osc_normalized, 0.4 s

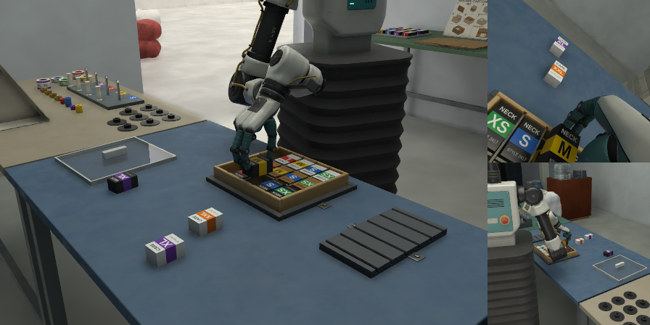R 311 -387 85, 1 0 -100, 34 -94 0, 55, tips 15 11 124, 23 81 125, 6 81 125, -10 43 56, -22 42 51. Base. Camera 1293 -729 499, -88 28 -38, 31 95 -2

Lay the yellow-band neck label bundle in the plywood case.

[-0.004, 0.001, -0.001, 0.000, 0.000, 0.000, 0.16, 0.000, 0.000, 0.000, 0.000, 0.000, 0.000, 0.000, 0.000, 0.000, 0.000, 0.000, 0.000, 0.000, 0.000, 0.000, 0.000, 0.000, 0.000]
